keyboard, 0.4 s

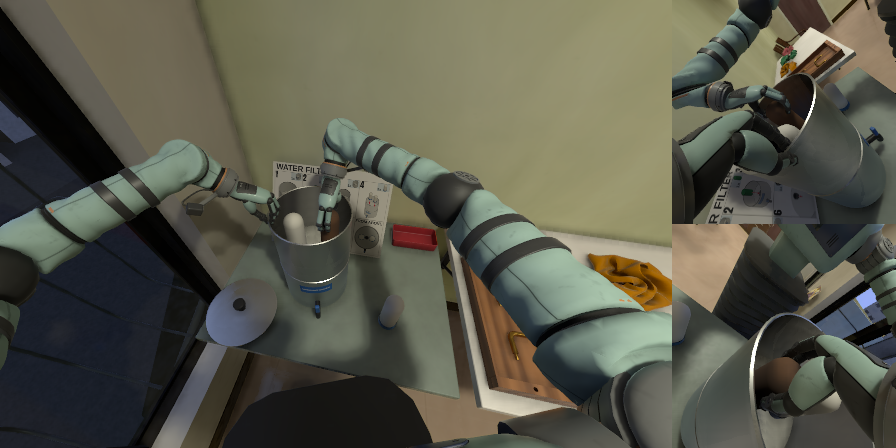R -11 424 407, 0 100 0, -37 0 -93, 44, tips 12 11 105, 20 67 105, 4 68 106. L -161 399 385, 14 99 2, -98 14 -16, 0, tips 13 -35 104, 18 -44 105, 3 -43 105. Base. Camera 727, 1 73 68, 100 -1 0

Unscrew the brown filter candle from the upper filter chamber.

R> a1 f5 e3 z5 thumb -1 -34 9 index 3 21 4 middle 0 12 3
